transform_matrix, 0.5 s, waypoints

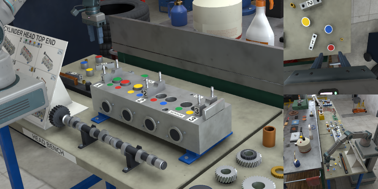R 673 253 107, 0 0 -100, 4 100 0, 50. Base. Camera -470 -1262 712, 61 67 -43, 71 -70 -9
matrix: -0.999 0.038 0.001 0.673 0.038 0.999 0.004 0.253 -0.001 0.004 -1.000 0.107; gripper: 0.050
base: 0.000 0.000 0.000

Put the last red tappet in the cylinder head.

matrix: -1.000 -0.001 -0.001 0.674 -0.001 1.000 0.004 0.254 0.001 0.004 -1.000 0.033
base: 0.000 0.000 -0.001
